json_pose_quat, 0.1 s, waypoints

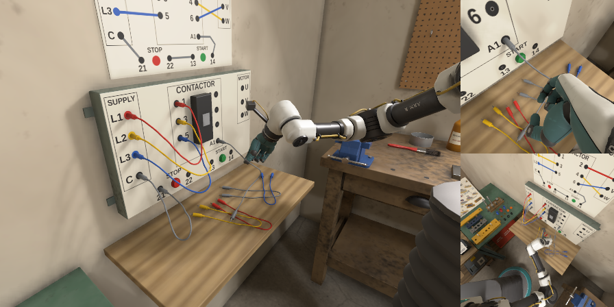R 432 -519 173, 58 13 -81, -24 -92 -32, 11, tips 17 28 106, 18 65 107, 7 43 74, -10 40 66, -21 39 60. Base. Camera 598 222 549, -14 -90 -41, -99 16 -2
{"arm": {"position": [0.432, -0.519, 0.173], "rotation": [0.118, -0.936, 0.165, -0.289], "gripper": 0.011, "thumb": [0.017, 0.028, 0.106], "index": [0.018, 0.065, 0.107], "middle": [0.007, 0.043, 0.074], "ring": [-0.010, 0.040, 0.066], "little": [-0.021, 0.039, 0.060]}, "base": [0.000, 0.000, 0.000]}

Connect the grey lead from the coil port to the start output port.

{"arm": {"position": [0.427, -0.505, 0.160], "rotation": [0.120, -0.947, 0.075, -0.288], "gripper": 0.010, "index": [0.018, 0.066, 0.107], "little": [-0.021, 0.039, 0.059]}}
